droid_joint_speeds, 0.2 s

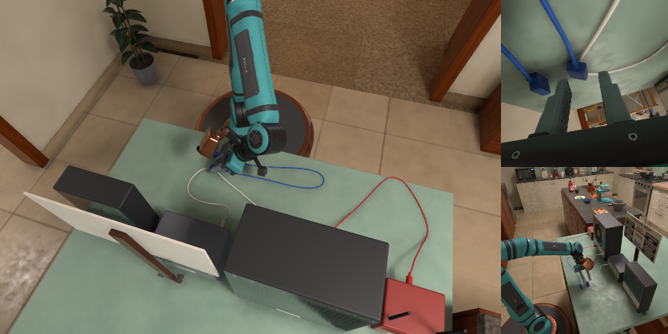R joints -28 -12 132 -43 80 132, 461 45 38, 14 -68 -72, 99 8 12, 31. Camera 903 339 881, -47 -20 -86, -31 95 -4

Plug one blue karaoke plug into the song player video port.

[-0.08, -0.11, 0.11, -0.17, -0.10, 0.46, 0.71]
